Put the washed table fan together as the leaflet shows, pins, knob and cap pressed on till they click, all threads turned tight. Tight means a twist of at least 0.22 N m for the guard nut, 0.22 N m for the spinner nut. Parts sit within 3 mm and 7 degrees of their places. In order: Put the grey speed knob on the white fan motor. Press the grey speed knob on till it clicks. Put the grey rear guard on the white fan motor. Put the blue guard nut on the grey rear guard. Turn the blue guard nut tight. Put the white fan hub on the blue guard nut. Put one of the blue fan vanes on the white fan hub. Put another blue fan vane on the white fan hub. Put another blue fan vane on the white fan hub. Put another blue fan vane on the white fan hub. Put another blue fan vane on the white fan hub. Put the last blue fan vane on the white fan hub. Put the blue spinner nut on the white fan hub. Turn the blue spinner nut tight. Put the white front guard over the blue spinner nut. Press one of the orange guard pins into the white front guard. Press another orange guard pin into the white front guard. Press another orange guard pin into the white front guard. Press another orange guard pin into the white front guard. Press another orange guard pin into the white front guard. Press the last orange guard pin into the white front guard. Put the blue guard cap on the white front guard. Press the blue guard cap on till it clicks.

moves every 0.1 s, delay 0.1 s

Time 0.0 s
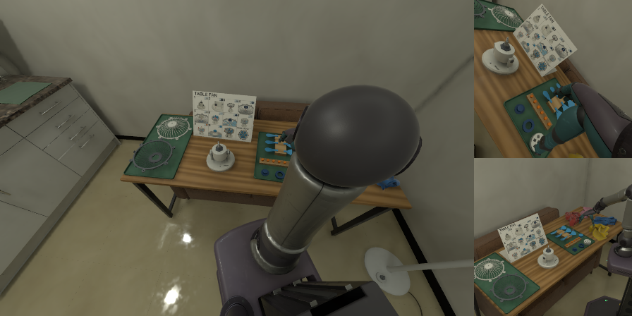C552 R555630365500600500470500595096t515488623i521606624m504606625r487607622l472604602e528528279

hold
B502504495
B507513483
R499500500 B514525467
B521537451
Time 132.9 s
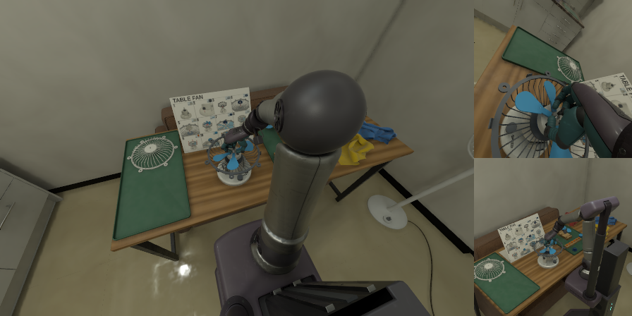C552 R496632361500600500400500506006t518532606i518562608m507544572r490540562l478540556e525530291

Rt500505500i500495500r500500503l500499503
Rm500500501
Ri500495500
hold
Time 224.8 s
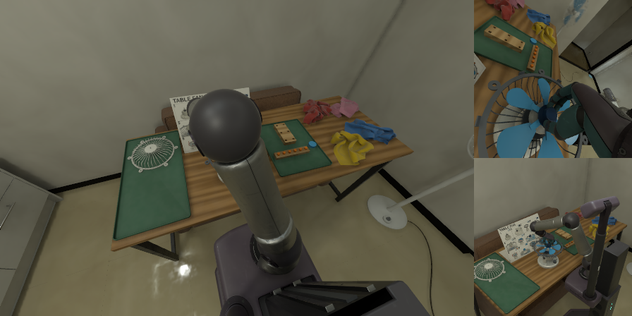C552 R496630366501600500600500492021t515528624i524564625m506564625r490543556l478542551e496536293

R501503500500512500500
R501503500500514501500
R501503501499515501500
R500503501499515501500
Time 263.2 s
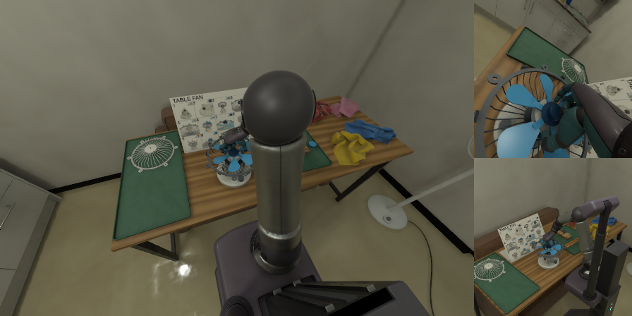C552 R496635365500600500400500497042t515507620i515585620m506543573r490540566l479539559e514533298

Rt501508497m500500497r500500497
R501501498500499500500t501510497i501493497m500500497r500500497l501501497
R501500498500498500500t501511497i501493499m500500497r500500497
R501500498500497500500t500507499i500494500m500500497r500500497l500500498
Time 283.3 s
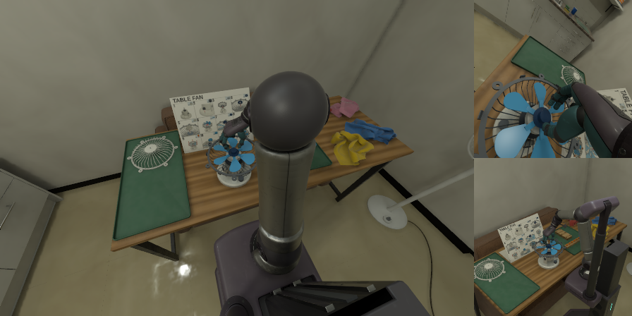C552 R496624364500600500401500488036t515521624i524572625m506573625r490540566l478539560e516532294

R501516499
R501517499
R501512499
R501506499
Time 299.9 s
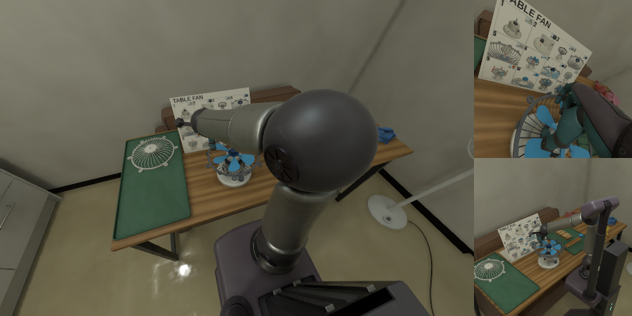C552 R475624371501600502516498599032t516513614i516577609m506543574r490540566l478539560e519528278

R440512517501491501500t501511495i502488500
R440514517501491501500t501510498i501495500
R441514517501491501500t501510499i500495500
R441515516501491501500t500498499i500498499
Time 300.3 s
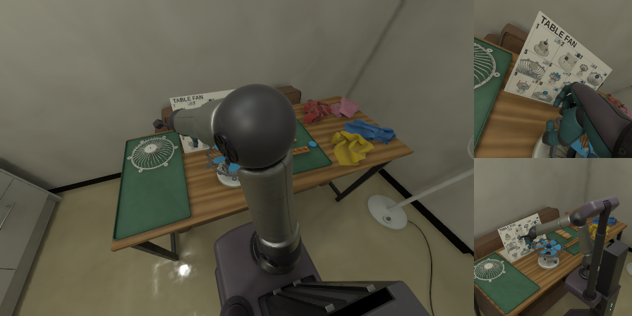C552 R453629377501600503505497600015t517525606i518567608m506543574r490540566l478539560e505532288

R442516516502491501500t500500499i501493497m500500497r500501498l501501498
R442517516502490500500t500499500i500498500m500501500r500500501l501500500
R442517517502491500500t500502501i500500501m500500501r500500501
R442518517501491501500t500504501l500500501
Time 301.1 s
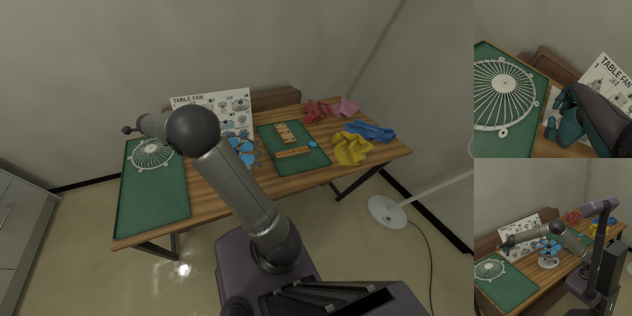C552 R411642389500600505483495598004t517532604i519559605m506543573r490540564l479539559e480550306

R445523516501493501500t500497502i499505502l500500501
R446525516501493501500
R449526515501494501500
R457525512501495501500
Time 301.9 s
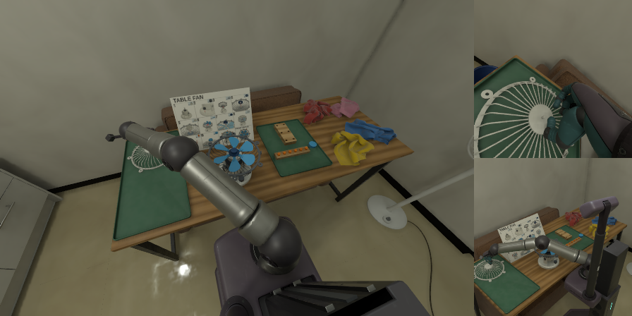C552 R380658398499600506471494595009t518530606i518564607m506543575r490540566l479539560e462583319

hold
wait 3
R502498499
hold
hold
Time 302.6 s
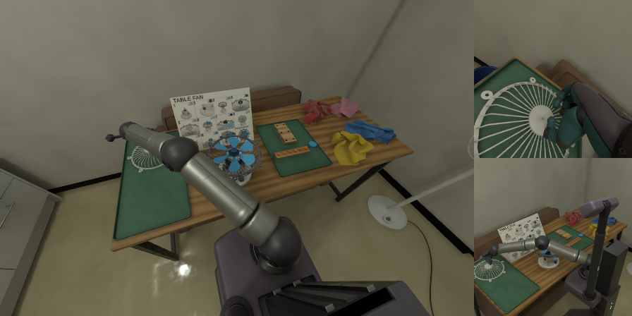C552 R380658398498600506471493595009t518530606i518564607m506543575r490540566l479539560e462584319

hold
R501509497
R501518496
R501524495
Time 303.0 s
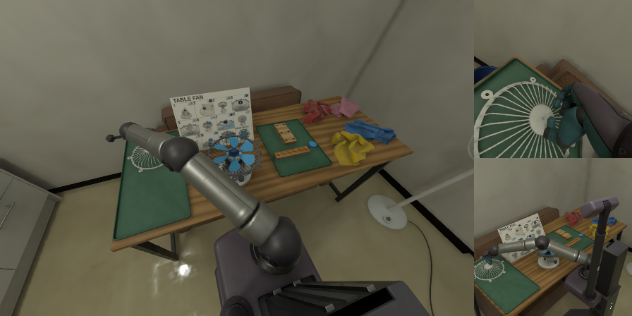C552 R380659398498600506471493595009t518530606i518564607m506543575r490540566l479539560e462584319

R501521497
R501513498500499501500
hold
hold
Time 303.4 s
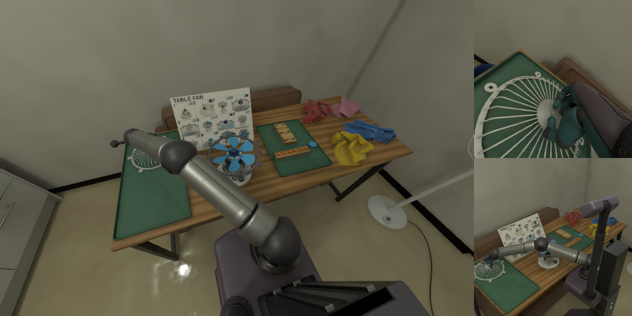C552 R380666397498600506470493595008t517530606i518564607m506543575r490540566l479539560e460586319

hold
Rt500504501i500496501
hold
Ri500495500
Rt500502501i500495500
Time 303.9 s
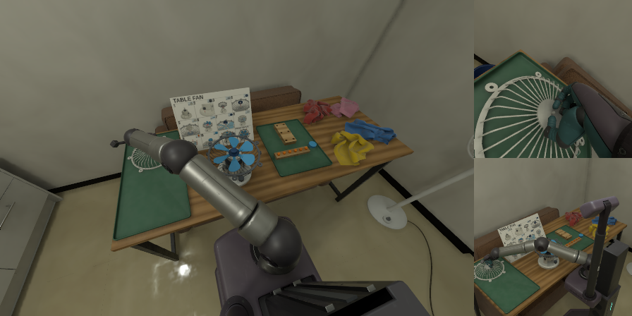C552 R380666397497600506470493595004t517533606i518561608m506543575r490540566l479539560e460586319

Ri500495500
Rt500502501i500495500
Ri500495500
Rt500503500i500497500
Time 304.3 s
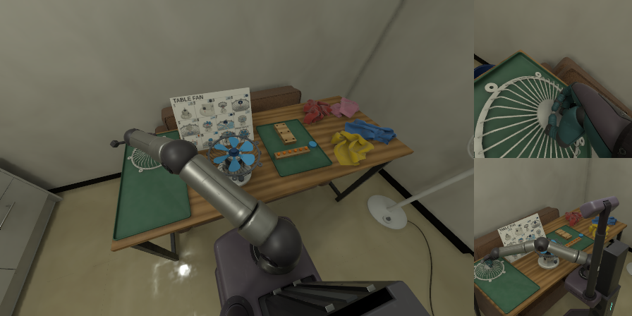C552 R380666397497600506470493595000t517535606i519556608m506543574r490540566l479539560e460586319

Rt500503500i500500499
Rt500500499i500498499
Rt501503498i501495497m500500498r500500498l500500498
Rt501505497i502492496m500500497r500500497l501500497
Rm500500497
Rt501506497i501493496m500500497r500500497l501501497
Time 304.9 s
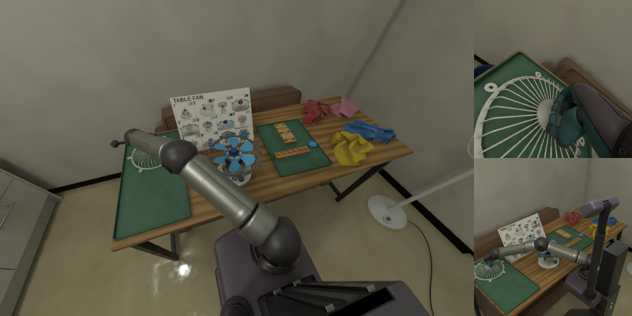C552 R380666397497600506470493595000t518537605i519554607m506543573r490540564l479539558e461586319

R501499499i500493497m500500497r500500497
R501491499m500500497l500500498
R502481497m500500497r500500497l500500498
R504467488500501500500
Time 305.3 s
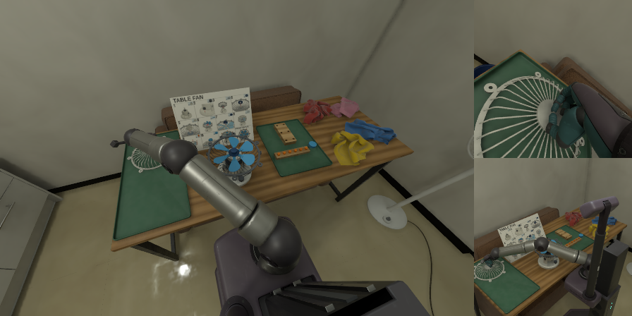C552 R380666397498600506470493595000t517537605i519553608m506543569r490540561l479540555e461586319

R507457477500502500500m500500497r500501497l500501498
R515452469500503500500
R523449467501505500500m500500497l500501498
R534451468500507500500m500501498r499501499
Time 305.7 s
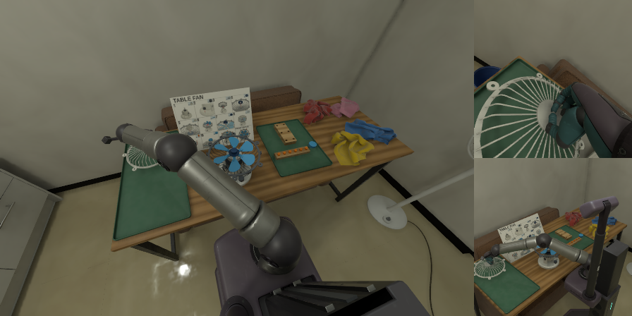C552 R382653391497600506472493596000t518537606i519553608m506543566r490541558l479541553e463574313

R541453470500509500500
R548457474500510499500
R552461477500512499500m500501499r500501499l500501499e533458474
R556465480499512499500
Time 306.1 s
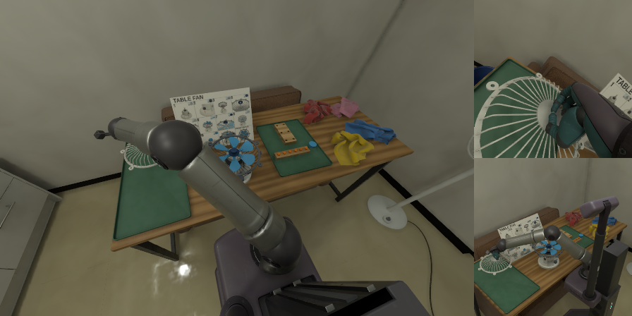C552 R395637380498600507481493598000t518537606i519553608m506544564r490541557l478541551e472555302

R558468483499513500500
R561470485500513500500
R562473486500514499500
R564476487500514499500
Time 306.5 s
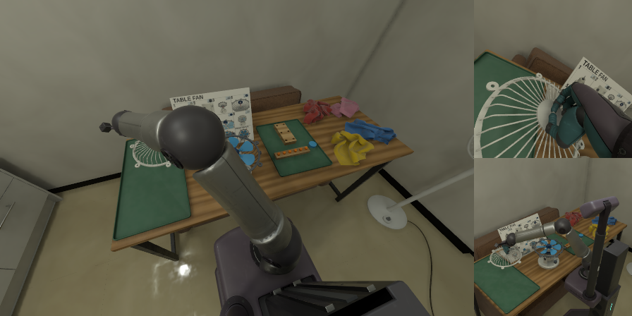C552 R414625374499600507496493600000t518537606i519553608m506545563r490542556l478542551e485542293

R565478489499514499500
R566480490500514500500
R566482491500514499500
R567485492500514499500
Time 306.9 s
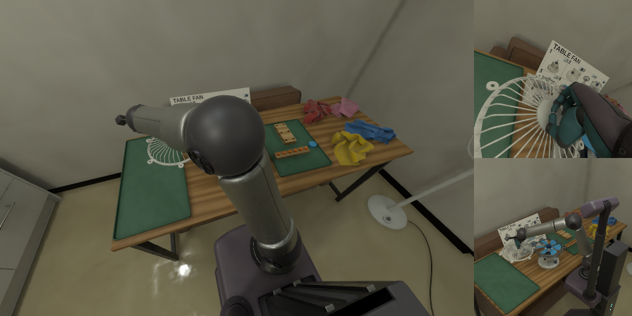C552 R436618370500600507513493599000t518537606i519553608m506545563r490542556l478542551e499534285

R567487493499513499500
R568490494499513500500
R568492494500513500500
R568495494500513500500
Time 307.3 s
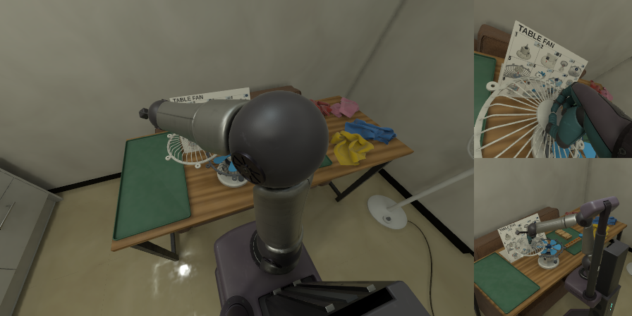C552 R460613368501600507529493596000t518537606i519553608m506545563r490542556l478542551e512529279

R568498494500513499500
R567504493500512499500
R563510493500510500500
R549517494500507500500
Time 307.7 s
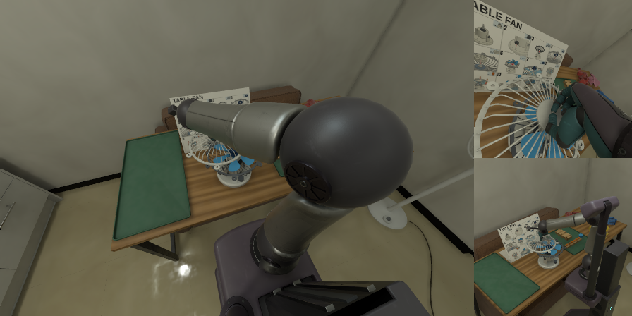C552 R483613366503600506543493590000t518537606i519553608m506545563r490542556l478542551e524528273

R533521495
R516516496
hold
hold
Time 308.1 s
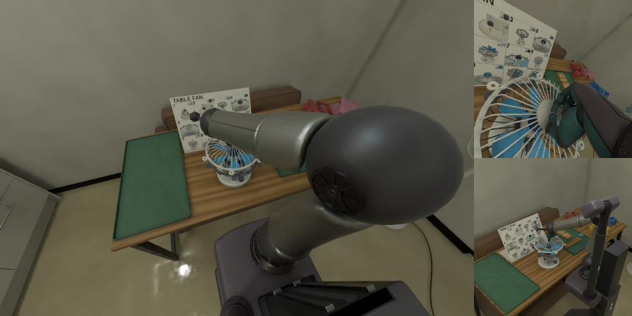C552 R497619364503600506549493587000t518537606i519553608m506545563r490542556l478542551e528528271

hold
hold
hold
R500500500
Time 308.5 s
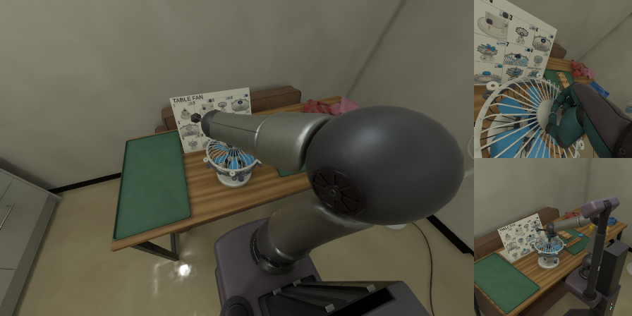C552 R497619364503600506549493587000t518537606i519553608m506545563r490542556l478542551e529528271

hold
hold
hold
R501506500501498500500i502493495r500501500
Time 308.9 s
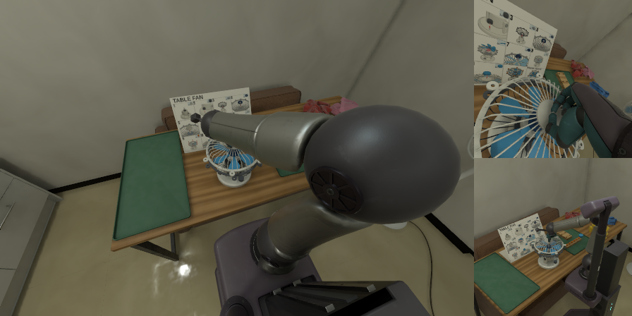C552 R497620364503600506549493587000t518537606i519553608m506545563r490542556l478542551e528528271

R501512500501495499500
R501516500501495499500
R501513500
R501508499501499500500
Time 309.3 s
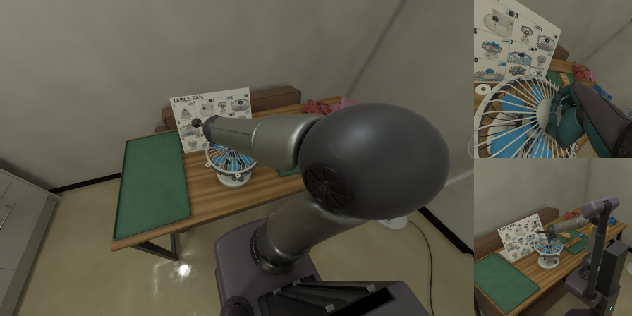C552 R497624364504600507545492589000t518537606i521553608m506545563r490543556l478542551e527528272

hold
hold
hold
R501499500500493497500
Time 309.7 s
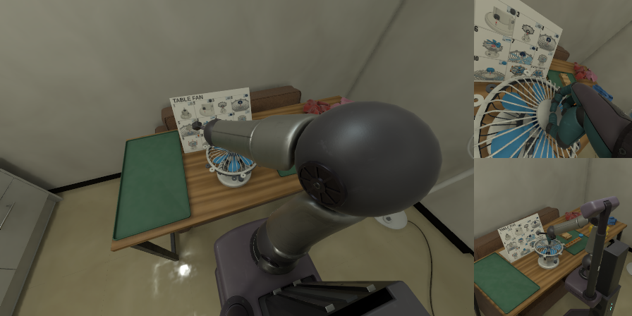C552 R497625364504600508544491589000t517537606i521553608m506545563r490543556l478542551e526528272

R501499500499487494500
R501500500499488495500
R501500500500493497500
R501501500
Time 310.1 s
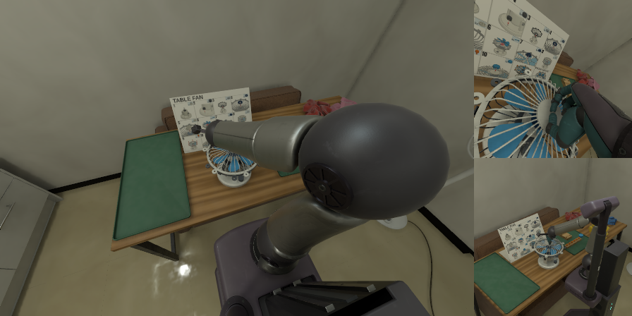C552 R497625364508599508533490594000t517537606i521553608m506545563r490543556l478542551e527528272

R501503500
R501504499
R501504499
R501503499
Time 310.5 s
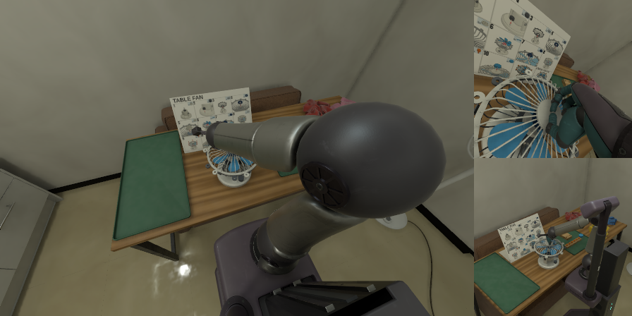C552 R497627364509599508532489594000t517537606i521553608m506545563r490543556l478542551e527528272

hold
hold
R501500500500503500500t502506498i499493496
R501500499500505500500
R501499499500507500500
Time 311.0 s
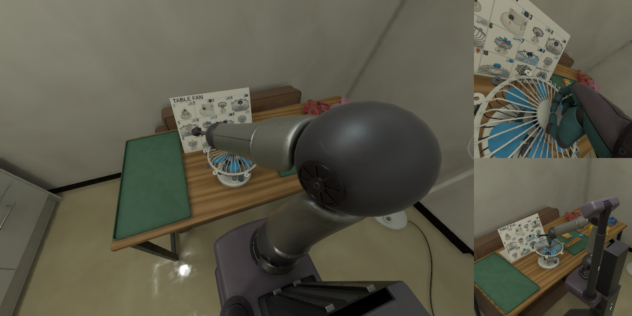C552 R497627364509599508533489594000t517537605i520553607m506545563r490543556l478542551e526528272

R500499499500507500500
R500498500500508500500
R500498500500508500500
R501498500500508500500
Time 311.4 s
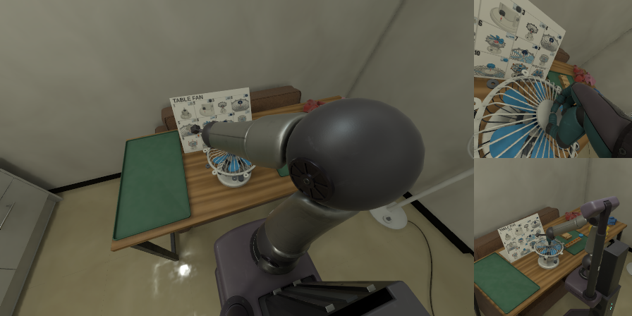C552 R497626364510599507542489590000t517537606i519553607m506545563r490543556l478542551e524528273

R501498499500507500500
R501497499500507500500
R501497499500507500500
R501498499500507500500
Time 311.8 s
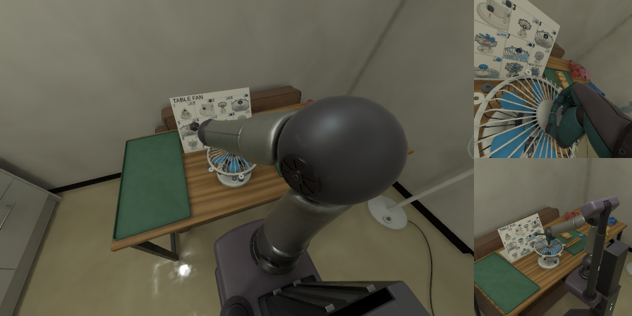C552 R497626364510599506550489586000t518536606i519553607m506545563r490543556l478542551e522528275

R501498499500507500500
R501498500500507500500
R501497500500508500500
R501498499500508500500
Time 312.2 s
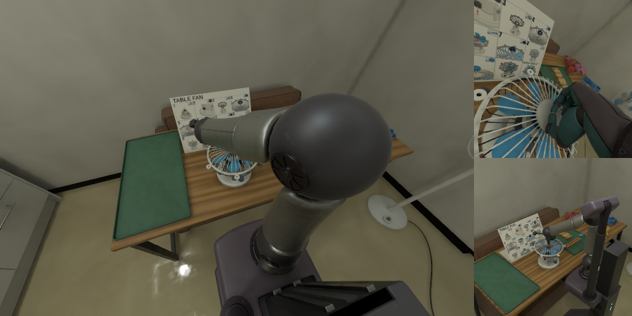C552 R497625364511599505557489582000t518536606i519553607m506545563r490543556l478542551e520528276

R501498499500508500500
R501498499500507500500
R501498499500507500500
R501498499
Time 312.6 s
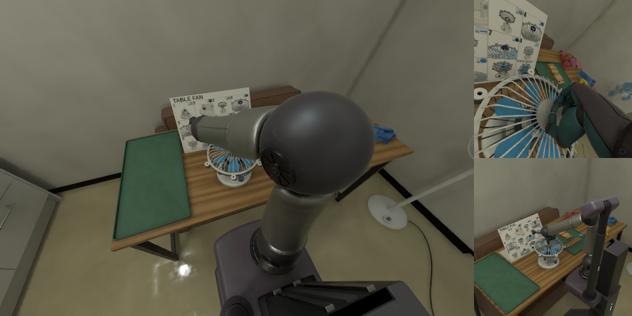C552 R497625364511599504564489576000t518536606i519553607m506545563r490543556l478542551e518528277

hold
hold
hold
hold
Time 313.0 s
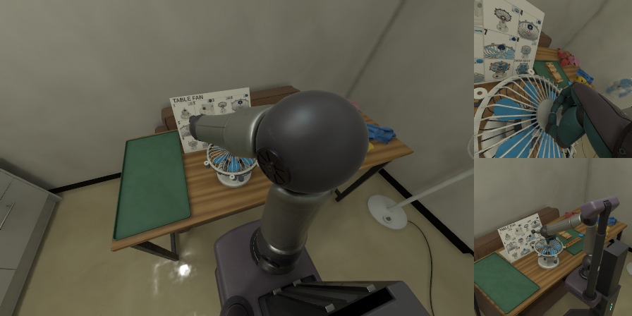C552 R497625364512599504566489574000t518536606i519553607m506545563r490543556l478542551e517528278

hold
R502499499
hold
hold
R502499500
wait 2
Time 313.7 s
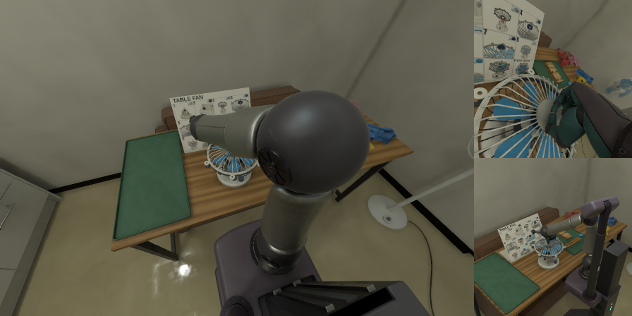C552 R497625364512599504566489574000t518536606i519553607m506545563r490543556l478542551e517528278

R501500500498497501500
R502501501497494501500
Rt501507496i501494497
R502501500499497500500
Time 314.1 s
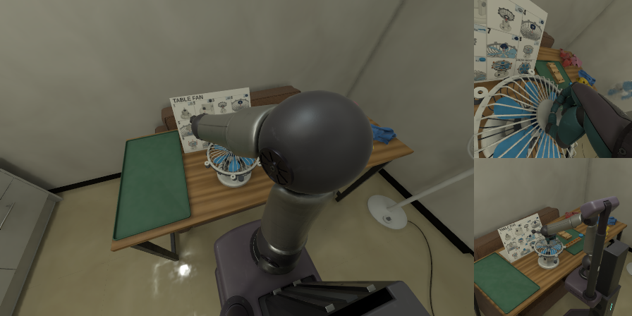C552 R497625364511599502563491577000t518536606i519553607m506545563r490543556l478542551e518528278

R500501499
R500503499t502508496i502493496
R500504499
R501504499
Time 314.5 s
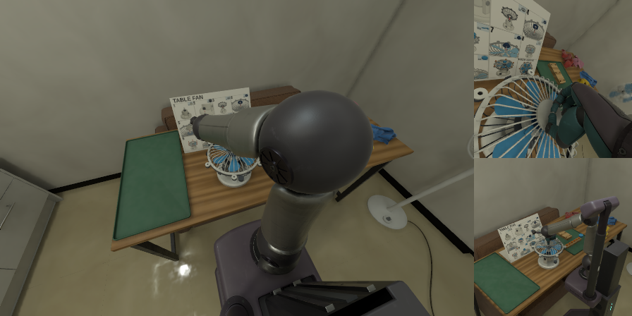C552 R497626364511599502562492578000t518537606i520553608m506545563r490543556l478542551e518528278

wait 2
R502501500t501506497i499494496
Rt500502499i499498499
Rt500499500i500501500
Rt500497500i501503500
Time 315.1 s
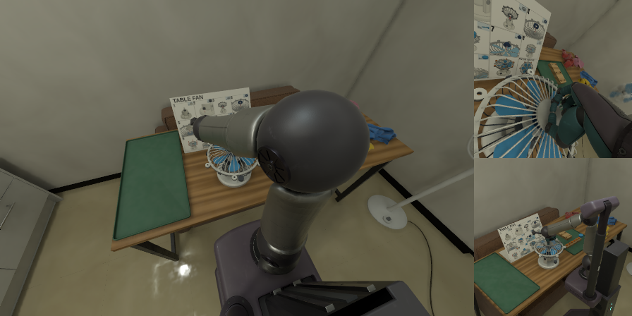C552 R497627364511599502562492578000t518536606i521553608m506545563r490543556l478542551e517528278

R501501499t500495500i501506500
Rt499488501i499516500m500499505r500499502l500498504
Rt499486502i497517500m500499506r500498506l500499503
Rt499486503i495515499m500500506r500499504l501498506
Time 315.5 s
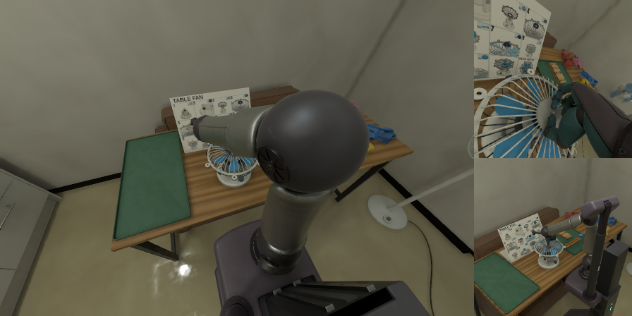C552 R497627364511599502562492578009t518530605i522564608m506544565r490542557l478541552e517528278

R501499499t499489502i497503500m500500506l500500503
R502489500t499492501i498497500m500500505r500498503l500500503
R506477501500502500500i499495501m500499504r500498504l500500502
R521471508500513501500t500502500
